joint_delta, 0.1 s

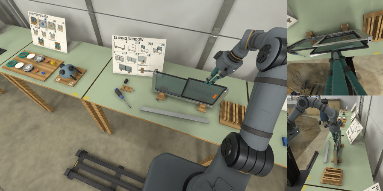R joints 23 -25 40 80 -5 71 -55, 636 22 256, 0 22 -98, 51 -84 -19, 10. Torso joints 876. Base. Camera 9 193 880, 54 20 -82, 34 -94 0

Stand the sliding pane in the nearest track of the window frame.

R501498502508505489505490 B500500500
